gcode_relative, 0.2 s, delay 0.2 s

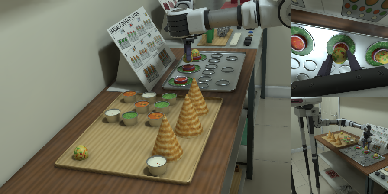R 671 -361 68, 0 0 -100, 38 -92 0, 41. Base. Camera 267 1252 631, 33 -85 -41, -94 -32 -10

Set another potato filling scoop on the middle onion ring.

G91 G1 X-0.1 Y0.0 Z-8.2 A0.0 B0.0 C0.0 S39.4
